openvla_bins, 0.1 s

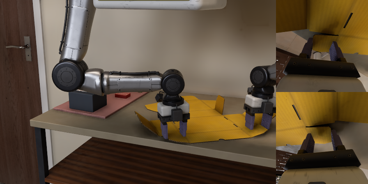R 419 114 1139, -5 96 26, 98 0 21, 52. L 119 134 1080, 5 96 28, 98 -11 18, 51. Base. Camera 451, 0 -96 -27

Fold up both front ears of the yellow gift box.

126 123 126 128 128 128 137 130 123 128 128 128 128 135 128 128 128
